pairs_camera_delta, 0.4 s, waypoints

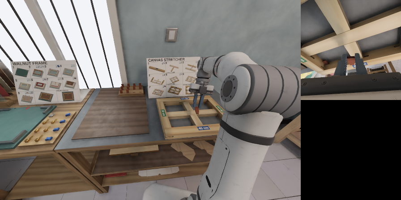R 266 32 573, -10 97 24, 98 14 -15, 19. Base. Camera 461, 0 -80 -60

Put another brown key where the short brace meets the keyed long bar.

position x=+54 y=+40 z=-10 rotation rx=-11.0 ry=+0.9 rz=+2.7 grip=-1 | base forward=+0 left=+0 turn_left=+0.0
